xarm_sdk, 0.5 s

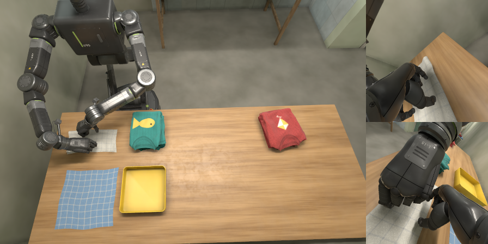R 596 -61 37, -9 -4 -100, -2 100 -3, 33, tips 15 14 125, 15 80 126, 6 44 75, -10 40 66, -21 39 59. L 511 -62 39, 8 1 -100, -2 100 1, 33, tips 15 -13 124, 15 -80 126, 7 -43 75, -10 -40 66, -21 -39 59. Base. Camera 969 443 1074, -42 2 -91, 7 100 -1
right.set_servo_cartesian([595.7, -60.9, 37.4, -178.1, -5.2, -179.3])
right.set_gripper_position(292)
right.move_thumb(15.2, 13.7, 124.6)
right.move_index(15.1, 79.6, 125.5)
right.move_middle(6.4, 43.8, 74.7)
right.move_ring(-9.8, 40.5, 65.7)
right.move_little(-21.5, 39.0, 59.4)
left.set_servo_cartesian([510.6, -61.7, 39.5, 179.5, 4.7, -179.0])
left.set_gripper_position(294)
left.move_thumb(14.8, -13.3, 124.2)
left.move_index(15.1, -79.7, 125.5)
left.move_middle(6.6, -43.2, 74.8)
left.move_ring(-9.8, -40.1, 65.9)
left.move_little(-21.3, -38.9, 59.3)
base.move(0.0, 0.0, 0.0)

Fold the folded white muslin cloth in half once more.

right.set_servo_cartesian([596.0, -60.6, 23.7, -178.0, -5.2, -179.4])
right.set_gripper_position(295)
right.move_thumb(15.3, 13.5, 124.6)
right.move_index(15.1, 79.0, 125.6)
right.move_middle(6.3, 43.7, 74.7)
right.move_ring(-9.8, 40.6, 65.4)
right.move_little(-21.0, 39.8, 58.8)
left.set_servo_cartesian([510.8, -62.0, 25.3, 179.5, 4.7, -179.0])
left.set_gripper_position(295)
left.move_thumb(15.0, -13.7, 124.2)
left.move_index(15.2, -79.5, 125.5)
left.move_middle(6.6, -43.3, 74.1)
left.move_ring(-9.9, -40.4, 65.1)
left.move_little(-20.7, -39.0, 59.4)
